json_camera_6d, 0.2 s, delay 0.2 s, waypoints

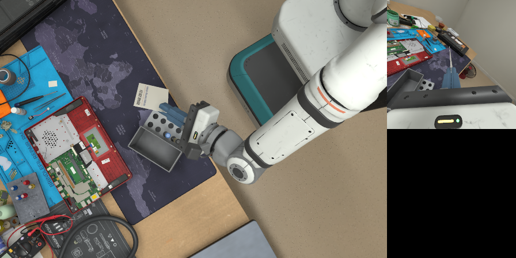R -64 -45 692, -77 -49 41, 27 -83 -49, 0. Camera 933, 0 -7 -100
{"arm": {"position": [-0.064, -0.045, 0.692], "rotation": [-0.580, 0.264, -0.770, 0.266, -0.833, -0.486], "gripper": 0.000}}

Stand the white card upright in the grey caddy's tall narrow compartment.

{"arm": {"position": [-0.078, 0.014, 0.667], "rotation": [-0.604, -0.028, -0.796, 0.384, -0.886, -0.261], "gripper": 0.000}}
